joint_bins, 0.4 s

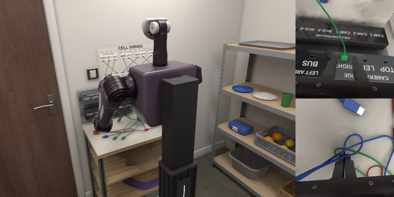R joints 78 24 -101 71 -65 -3 61, 548 -112 42, 3 10 -99, -97 26 -1, 2. L joints 32 6 -19 95 -34 -83 53, 654 95 239, 64 -1 -76, 2 100 0, 31. Torso joints 786. Base. Camera -786 538 792, 82 -45 -36, -49 -87 -2

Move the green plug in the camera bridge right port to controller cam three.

128 128 128 128 128 128 128 0 139 133 119 107 136 143 128 72 128 128 128 128
